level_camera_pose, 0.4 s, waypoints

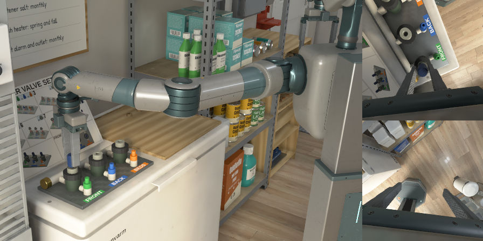R 600 529 2076, 0 100 0, 97 0 23, 128. L -311 727 1355, 0 100 0, 63 0 -78, 38. Base. Camera 1691, 1 40 92, 100 -4 0
R650632769500600500597500523128 L422682589500600500563500422038 B500500500

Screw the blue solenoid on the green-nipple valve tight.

L422682589500600500600500508038 B500501500
